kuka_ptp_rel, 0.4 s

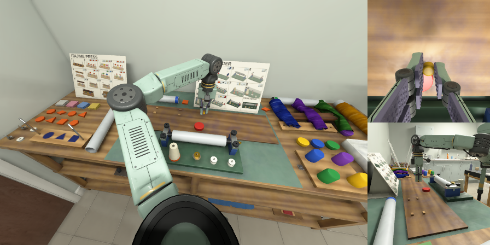R joints -36 104 86 88 76 94 133, 770 -94 96, 1 0 -100, -11 -99 0, 14. Torso joints 618. Base. Head 2 45. Camera 238 2 530, 71 2 -71, 3 -100 0

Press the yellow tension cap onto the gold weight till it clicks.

PTP_REL {A1 -9.22, A2 3.06, A3 -5.30, A4 15.21, A5 -4.92, A6 0.07, A7 -7.15}
GRIP(0.5)
